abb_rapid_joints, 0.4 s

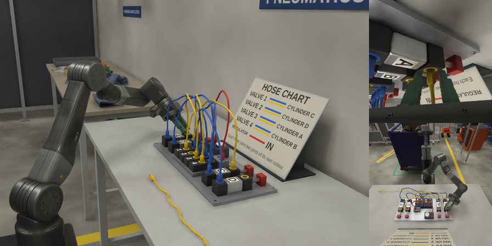R joints -38 43 62 -46 78 100, 662 219 72, 45 -55 -71, 77 64 -1, 26. Torso joints 282. Base. Camera 69 -1106 551, 39 87 -30, 92 -40 2
MoveAbsJ [-38.4,43.1,62.3,-46.1,78.4,99.8], vmax, fine, tool0;
g_MoveTo 26.4;
Set_torso [281.7];
Set_base [0.0,0.0,0.0];

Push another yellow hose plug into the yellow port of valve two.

MoveAbsJ [-38.6,43.1,61.8,-45.8,79.1,99.4], vmax, fine, tool0;
g_MoveTo 24.1;
